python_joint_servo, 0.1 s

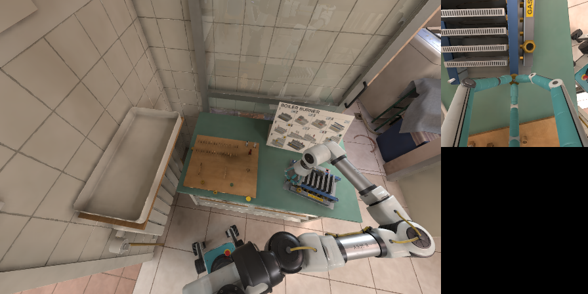R joints 89 111 -84 114 -89 87 81, 310 -523 78, 0 0 -100, -21 98 0, 8, tips 0 -13 200, 9 3 200, -8 5 200. Torso joints 243. Base. Camera 156 -33 991, 47 -18 -86, -36 -93 0
arm.servo_j([1.557, 1.930, -1.462, 1.991, -1.545, 1.519, 1.421])
arm.gripper.move(0.008)
arm.move_thumb(0.000, -0.013, 0.200)
arm.move_index(0.009, 0.003, 0.200)
arm.move_middle(-0.008, 0.005, 0.200)
torso.move(0.243)
base.move(0.000, 0.000, 0.000)

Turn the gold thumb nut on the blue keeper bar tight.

arm.servo_j([1.560, 1.925, -1.478, 1.987, -1.550, 1.511, 2.076])
arm.gripper.move(0.012)
arm.move_thumb(0.000, -0.011, 0.200)
arm.move_index(0.009, 0.008, 0.201)
arm.move_middle(-0.012, 0.004, 0.201)
